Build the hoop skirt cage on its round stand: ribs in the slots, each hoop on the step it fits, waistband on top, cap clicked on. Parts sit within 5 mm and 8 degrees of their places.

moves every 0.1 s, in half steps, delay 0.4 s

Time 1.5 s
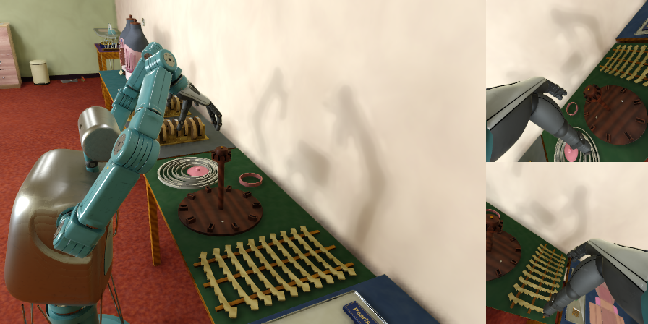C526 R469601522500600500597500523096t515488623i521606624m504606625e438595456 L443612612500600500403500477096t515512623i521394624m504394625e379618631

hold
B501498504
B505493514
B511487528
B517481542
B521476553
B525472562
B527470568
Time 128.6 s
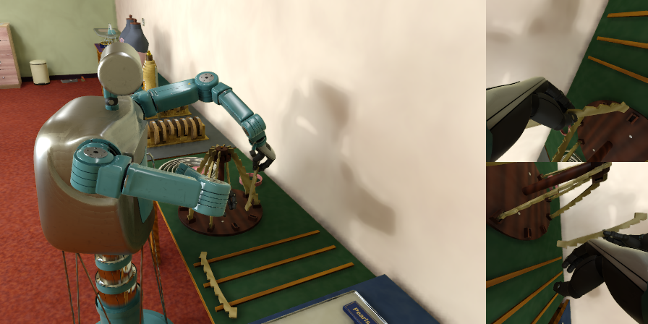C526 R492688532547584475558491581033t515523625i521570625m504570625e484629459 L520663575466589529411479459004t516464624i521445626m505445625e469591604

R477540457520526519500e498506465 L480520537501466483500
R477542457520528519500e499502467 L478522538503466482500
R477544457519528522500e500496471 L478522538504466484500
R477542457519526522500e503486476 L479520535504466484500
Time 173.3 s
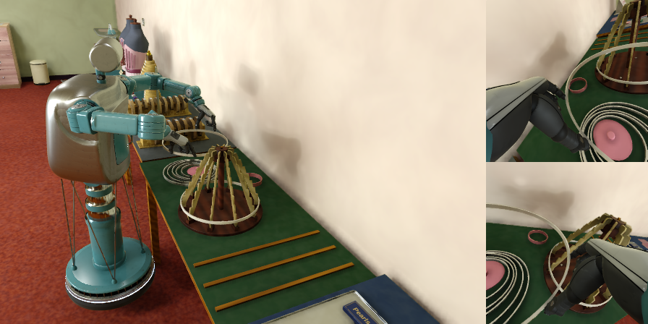C526 R439676639508594533597500476070t515489622i516605623m506543574e420614557 L458676718492594467403500524063t515508623i515403625m506457575e377631775

R549428433502496499500t506504501i501490502 L536428425500498500500
R552436428502496499500i502490502e448484442 L537438420500498500500t504499500i503503500e543490471
R555446423499494498500i502491502e450490450 L539446413498496501500e567474443
R557460419499494498500i502491502 L540460409498496501500i503502500
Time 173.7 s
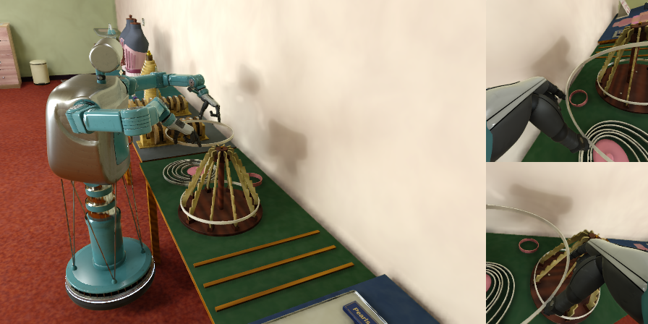C526 R447659626507594533598500478068t515489622i515602624m506543574e410606542 L465659705493594467402500521063t515508623i515404626m506457575e390627769

R560476414502494499500t506503501 L541476405500494500500i502504501
R560498414502492499500 L538500403499494498500i503504501
R558520414502492499500i503493502 L535520406499494498500i503505502
R554542422500492500500t506503500 L528540412498492499500i503506502
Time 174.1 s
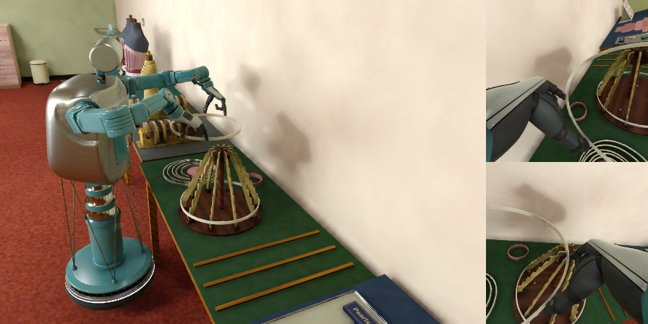C526 R458647610506594533598500481066t515490623i515598625m506543574e399605530 L473647690493594467402499518063t515508622i516403625m506457575e404622757

R549560427500492500500t506502500 L522560419498492499500
R542574438502490499500i503494501 L514576427499492498500i502505501e527526448
R534584446501490498500t507502500i503495501 L508584435500494500500
R527592457499492498500t506502500e501530498 L504592443498494499500
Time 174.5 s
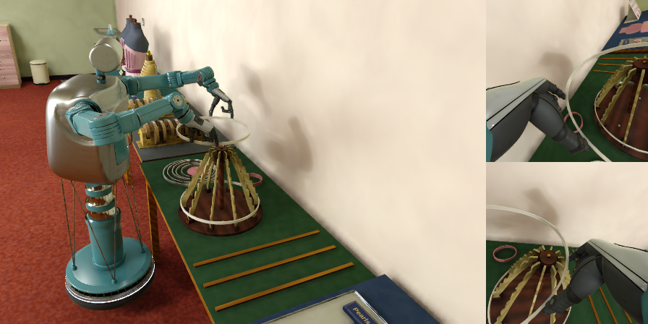C526 R470648591505594534599500486065t516490623i515596626m506543574e393611524 L482648672495594467401499513063t515508622i516403626m506457575e414622743

R523598464500494500500t505502500i502496501e504530501 L500598450498494499500i502504501
R519600472502492499500e510532505 L495600456498494499500
R514602475502492499500t504502500i502497501 L493600460498494499500i502503501
R509600481500494500500t503502500 L490600465499494498500
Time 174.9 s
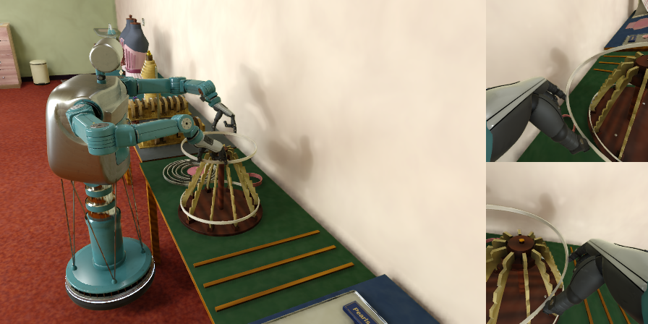C526 R479664577503594534600500493065t517490623i516596626m506543574e392618522 L485664659497594467400499507063t515509622i516404626m506457575e418629734

R507594488500494500500 L492596471500496500500
R507582494 L494582479
R502568501t503501500i502497500 L494568485i502502500e495532483
R500554506 L495556489498500499500e496524487
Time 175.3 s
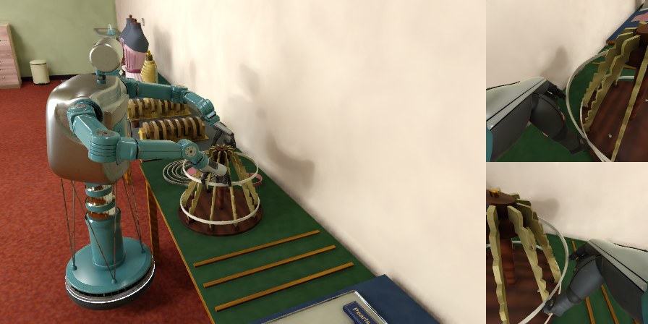C526 R482685570501594534600500497065t517490622i516597626m506543574e394625524 L485685651499594466400500502063t515509622i516404626m506457575e419640728

R500546506i502498500 L497546490
R500542506 L498540492i502502501
R500536508i501496501 L498534492
R500530508 L498530492i502503501
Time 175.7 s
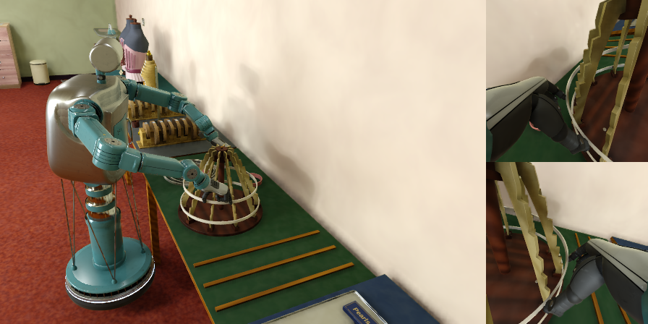C526 R483702567500594534600500499065t516491622i516597626m506543574e396631526 L484702649499594467400499500064t515509622i516404626m506457575e417647725

R498524509 L498524492
R498516509i502495501 L498516492
R500510508 L498508492
L498506492
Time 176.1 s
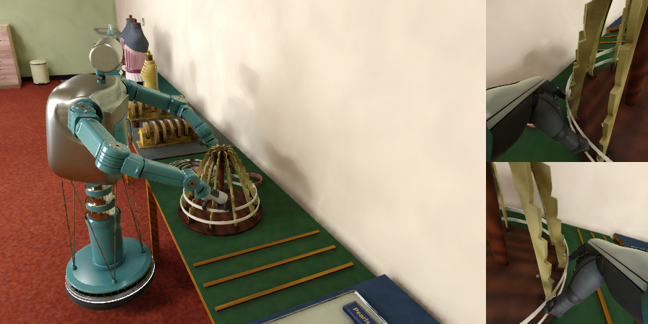C526 R484710567500594534600500499065t516491622i516597625m506543574e398635528 L484710649500594466400500500064t515508622i516403626m506457575e416651723

Ri502494502
Ri502494502 Li501502501
hold
hold
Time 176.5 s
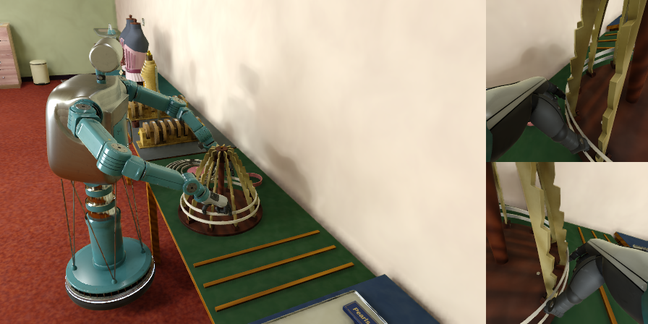C526 R484713567501594534600500499064t516490622i515596626m506543574e398636528 L484712649500594466400500500063t515508622i516403626m506457575e416652723

R498504507i502495501 L498504494i501502500
R499504504i502496501 L499502496i501501500
R499502496i502497501 L497500505
R497496490i502498500 L498498513i501500500
